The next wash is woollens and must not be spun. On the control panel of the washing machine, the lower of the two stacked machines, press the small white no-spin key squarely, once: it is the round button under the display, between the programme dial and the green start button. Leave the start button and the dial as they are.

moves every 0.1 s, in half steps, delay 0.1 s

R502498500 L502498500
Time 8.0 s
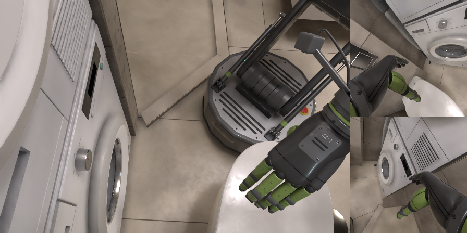C566 R496604378500600501425500433096t515488623i521606624m504606625r487607622l472604602e496588461 L542610277500600500575500566096t515512623i521394624m504394625r487393622l472396602e631588276

R502504500 L502502500
R502516500e500518500 L502516500e500518500
R502532502e500534500 L502534500e500536500
R502546502e500546502 L502546502e500548500
R502550500e502548502 L502550502e502548500
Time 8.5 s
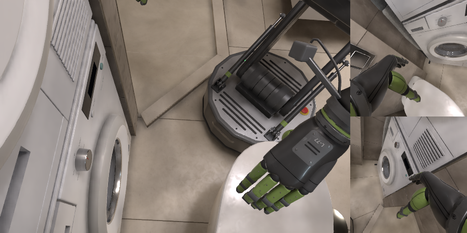C566 R497610379500600501425500433096t515488623i521606624m504606625r487607622l472604602e496592461 L542616277500600500575500566096t515512623i521394624m504394625r487393622l472396602e631592276

R502542500e500540502 L502540500e502540500
R502536500e500538500 L502536500e500538500
R502536502e500540500 L502536500e500540500
R502530502e498538498 L502532502e498536500
R502516500e498526494 L502516500e498524500
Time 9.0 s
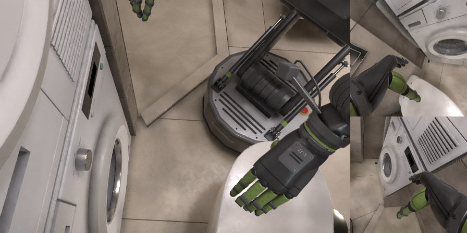C566 R497622379500600501425500433096t515488623i521606624m504606625r487607622l472604602e496603462 L542627277500600500575500566096t515512623i521394624m504394625r487393622l472396602e632604276

L502502500
hold
hold
R502498502
hold
Lt509495502i500496498m500499500
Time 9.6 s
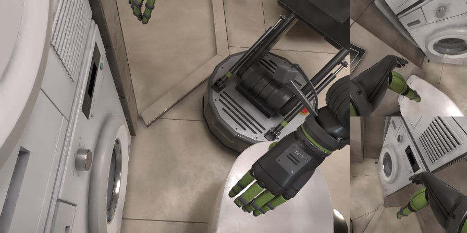C566 R497623378500600501425501433096t515488623i521606624m504606625r487607622l472604602e496607461 L542628277500600500575500566096t515512623i521394624m504394625r487393622l472396602e631607276

Lt540471500i501488494m500489498r500496499l500499500
Lt559440485i504472483m500473493r498485494l497496497
Lt549415465i505464474m500465486r497476489l493489491
Lt507411452i505471476m500470483r496473484l489483485
Lt483438464i503486486r497482487l491486487
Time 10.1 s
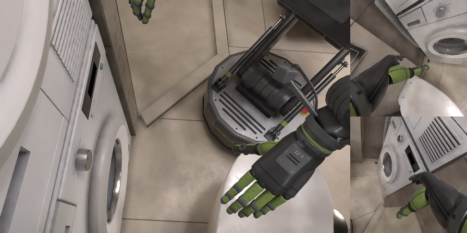C566 R497623378500600501425500433096t515488623i521606624m504606625r487607622l472604602e496607461 L542628277500600500575500566064t580443602i525365606m504363616r485374614l468391599e631607276

Lt483472483i501496495m501491492l494490489
Lt488492498i501500500m501499500r499496496l498496496
Lt494504507i501505505m500534518r500513509l499500500
Lt489511514i502516513m500589509r503560518l503531515
Lt482518516i502525517m501604465r507597489l512572505
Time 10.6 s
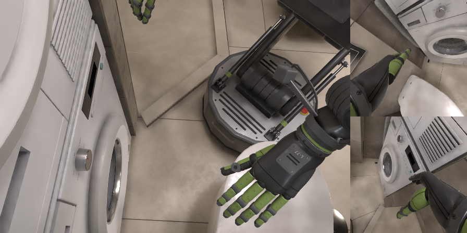C566 R497623378500600501425500433096t515488623i521606624m504606625r487607622l472604602e496607461 L542628277500600500575500566019t558401580i527363605m504370619r483368609l461381590e631607276

Lt475517512i502517511m501571440r507584448l516578470
Lt478510505i501510505r505543442l511551452
Lt486506500i501503501m500501480r501508466l506514463
Li500503500m500499494l503499484
Li500500499r500499494l501498494
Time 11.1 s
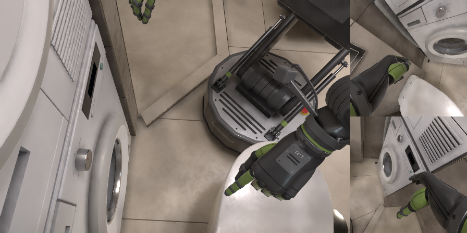C566 R497623378500600501425500433096t515488623i521606624m504606625r487607622l472604602e496607461 L542628277500600500575500566000t532417597i528391623m505460565r490463563l477464559e631607276

L498500506502498504500i500498498m500500499
L493504514508494506500t500502500i501497498r500500498
L485508525514490509500i501497498r500500499
L478512535519486515500i501496497
L474514541521482519500i500496497
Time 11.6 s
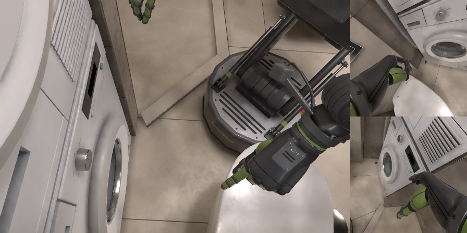C566 R497623378500600501425500433096t515488623i521606624m504606625r487607622l472604602e496607461 L539630281494600508571499570000t533422595i528394624m505460564r490463559l478462555e630609276

L472514545525480521500i500496497
L470514546525480521500i500496497
L468514544525480521500i501496497
L466514544525480521500i501496497
L466514544525480521500i501496497
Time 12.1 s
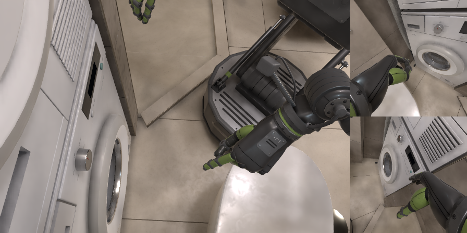C566 R497623379500600501425500433096t515488623i521606624m504606625r487607622l472604602e496607461 L530634294472592527557494582000t533422595i528394624m505460564r490463559l478462555e626617278

L466514544525480521500i501496497
L468512542525480521500i500496497e481532515
L466512542525482521500i500496497e483532515
L466512540525480521500i500496497
L464510540525480521500i501496497
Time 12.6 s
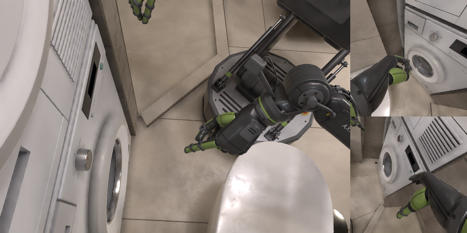C566 R497623379500600501425500433096t515488623i521606624m504606625r487607622l472604602e495607461 L519637306449577540544483588000t533422595i528394624m505460564r490463559l478462555e621626282

L462508538525480521500i501496497
L462510538525480521500i501496497
L462508536525480521500i500496497
L460508536525480521500i500496497
R502498500 L460506534525480521500i500496497e474536537
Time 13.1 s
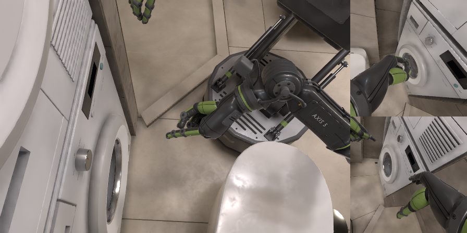C566 R496623379500600501425500433096t515488623i521606624m504606625r487607622l472604602e495607461 L507639316429555544531469590000t533422595i528394624m505460564r490463559l478462555e615638290

L460506532525480521500i501496497
L457506530525480521500i501497497
L455504530525480521500
L455504528525480521500i500498498
L455502524525480521500
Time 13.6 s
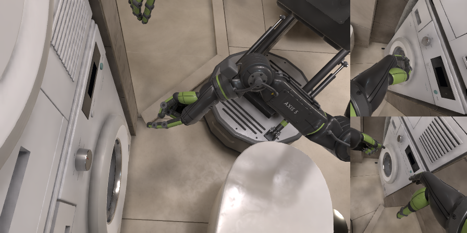C566 R496623379500600501425500433096t515488623i521606624m504606625r487607622l472604602e495607461 L494640325413529539523453585000t533422595i529392622m505460564r490463559l478462555e607648302

L455502522525480521500e471524553
L453500520525480521500e471518555
L453498516525480521500e469516560
L455496512525480521500e468506550
L456496508523482519500e470494534
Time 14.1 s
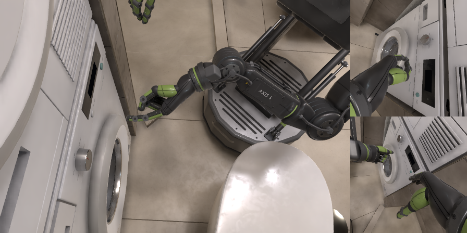C566 R496623379500600501425500433096t515488623i521606624m504606625r487607622l472604602e495607461 L480640329404504526518437576000t533422595i529390621m505460564r490463559l478462555e599654318

L464494504519486515500e473488521
L478496501512490509500e481490513
L490496500506494506500e488494507
hold
hold
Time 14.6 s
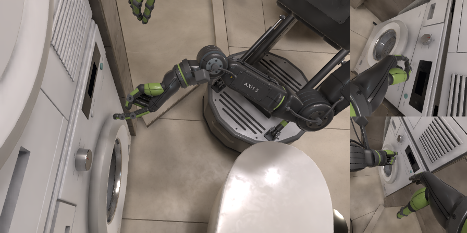C566 R496623379500600501425500433096t515488623i521606624m504606625r487607622l472604602e495607460 L473639330402491516518430569000t533422595i529390621m505460564r490463559l478462555e593652323

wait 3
L504496500
hold
hold
L486496503
L468496506
L462494508
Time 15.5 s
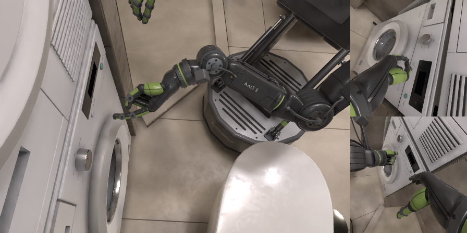C566 R496623379500600501425500433096t515488623i521606624m504606625r487607622l472604602e495607460 L472639330402491516518430569000t533422595i529390621m505460564r490463559l478462555e592652324

L466496506
L474496501
L480496501
L486498501
L488496501
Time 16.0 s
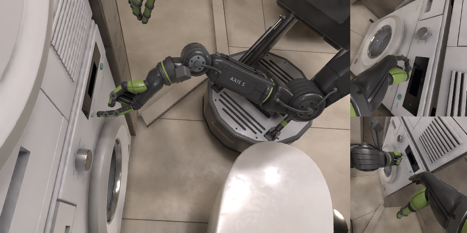C566 R496623379500600501425500433096t515488623i521606624m504606625r487607622l472604602e495607460 L463638331402491516518430569000t533422595i529390621m505460564r490463559l478462555e585647328

L490496498
L492498500
L496498500
hold
Li501501500
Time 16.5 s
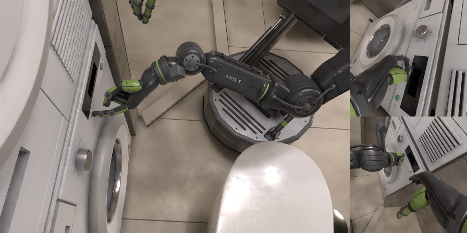C566 R497623379500600501425500433096t515488623i521606624m504606625r487607622l472604602e495607460 L461638331402491516517430569000t533422595i528390621m505460564r490463559l478462555e583645329

hold
L502498500
L520498499
L544498496e531526476
L574498494e550538464
L598496495e566546457
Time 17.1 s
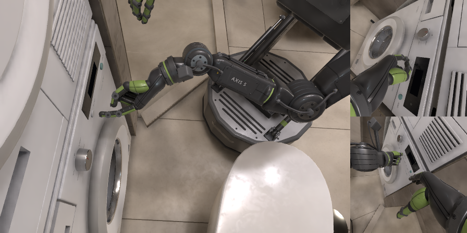C566 R496623379500600501425501433096t515488623i521606624m504606625r487607622l472604602e495607460 L466638331402491516517430569000t533422595i529390621m505460564r490463559l478462555e586648327

L608498497e577556474
L606500495e576556494
L588498496i499500500
L564498497
L536498498
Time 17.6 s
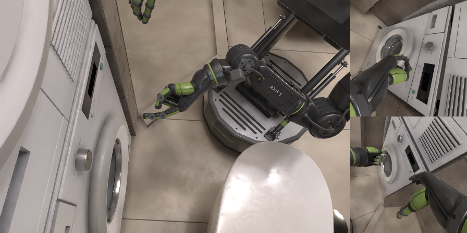C566 R497623379500600501425500433096t515488623i521606624m504606625r487607622l472604602e495607461 L492638330402491516518430569000t533422595i529391621m505460564r490463559l478462555e605661321

hold
hold
hold
hold
hold
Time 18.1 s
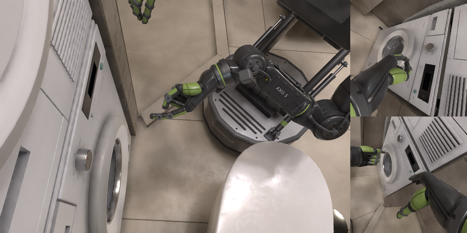C566 R496623379500600501425500433096t515488623i521606624m504606625r487607622l472604602e495607461 L495638330402491516518430569000t533422595i528390621m505460564r490463559l478462555e609662321

hold
hold
hold
hold
hold
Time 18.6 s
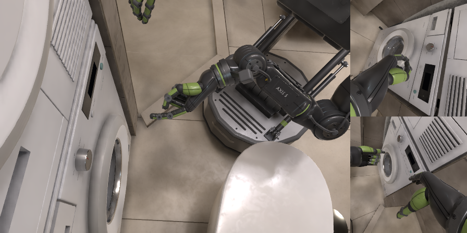C566 R496623379500600501425500433096t515488623i521606624m504606625r487607622l472604602e495607461 L495638330402491516518430569000t533422595i528390621m505460564r490463559l478462555e609662321

done
